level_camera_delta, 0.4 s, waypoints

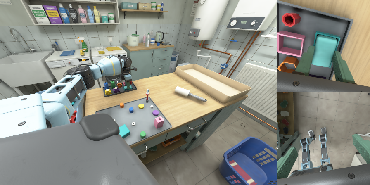R 327 128 -44, 0 100 0, 68 0 -73, 110. L -94 439 645, 1 100 0, 39 0 -92, 37. Base. Head 47 38. Camera 471, 0 62 79, 100 0 0

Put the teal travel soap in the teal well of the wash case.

R500500500 L500500500500500500515 B500500500
